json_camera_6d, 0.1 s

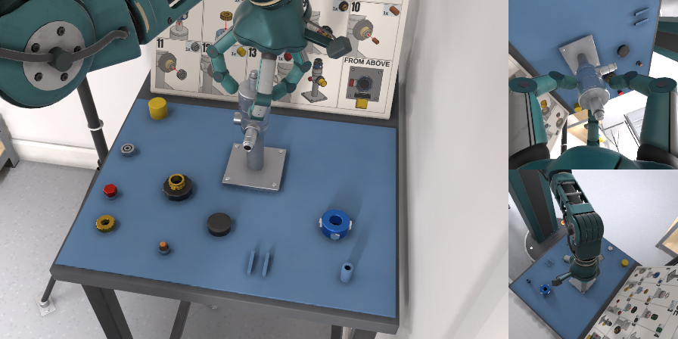R -2 -92 726, -20 75 63, -83 21 -51, 51, tips 0 -34 139, 29 17 139, -29 17 139. Base. Camera 613, -1 -67 -74
{"arm": {"position": [-0.002, -0.092, 0.726], "rotation": [0.519, 0.623, -0.585, -0.832, 0.210, -0.513], "gripper": 0.051, "thumb": [0.000, -0.034, 0.139], "index": [0.029, 0.017, 0.139], "middle": [-0.029, 0.017, 0.139]}, "base": [0.000, 0.000, 0.000]}

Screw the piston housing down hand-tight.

{"arm": {"position": [-0.001, -0.092, 0.726], "rotation": [0.531, 0.624, -0.574, -0.823, 0.217, -0.525], "gripper": 0.051, "thumb": [0.000, -0.035, 0.138], "index": [0.029, 0.017, 0.139], "middle": [-0.029, 0.017, 0.139]}, "base": [0.000, 0.000, 0.000]}
